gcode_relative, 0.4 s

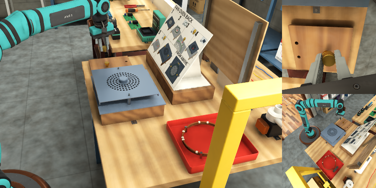R 764 88 1020, 8 1 -100, -97 23 -8, 23. Camera 26 -944 1649, 57 58 -59, 73 -68 3

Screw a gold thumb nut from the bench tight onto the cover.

G91 G1 X-11.0 Y-76.7 Z-3.0 A-2.1 B2.9 C39.7 S0.4
